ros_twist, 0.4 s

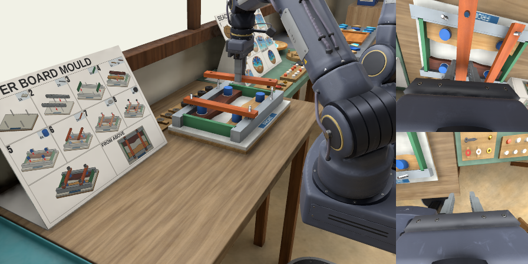R 331 -425 192, 0 0 -100, 0 -100 0, 36. L 462 -157 139, -1 0 -100, -10 100 0, 27. Base. Camera 5 892 515, 45 -77 -45, -86 -50 0

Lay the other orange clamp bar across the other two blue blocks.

right_twist: {linear: {x: 0.000, y: 0.000, z: 0.000}, angular: {x: 0.00, y: 0.00, z: 0.00}}
right_gripper: {position: 0.036}
left_twist: {linear: {x: 0.013, y: -0.044, z: -0.030}, angular: {x: 0.01, y: -0.01, z: -0.17}}
left_gripper: {position: 0.000}
cmd_vel: {linear: {x: 0.000, y: 0.000}, angular: {z: 0.000}}
